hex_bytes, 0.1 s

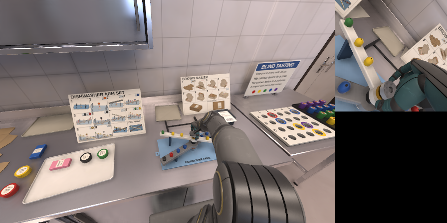R 145 502 450, 1 100 -1, -19 2 98, 27, tips 13 12 105, 13 67 106, 6 36 62. Base. Camera 619, 0 61 80, 100 0 0

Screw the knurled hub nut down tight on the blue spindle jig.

7FE8017FB7FA7FE56DAC2800800800800800800800800800800800800
